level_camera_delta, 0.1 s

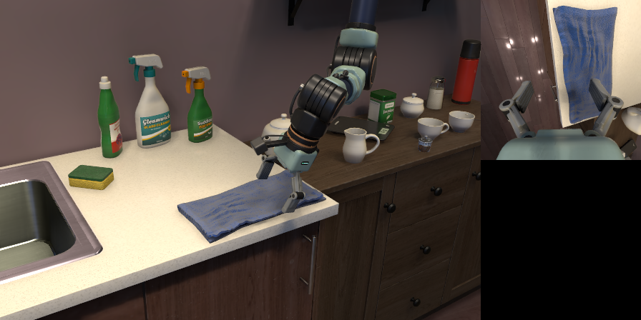R 71 501 919, -35 93 12, -45 -27 85, 95. Base. Camera 1496, 0 42 91, 100 0 0

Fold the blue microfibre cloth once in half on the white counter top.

R545489529498498492500 B500500500
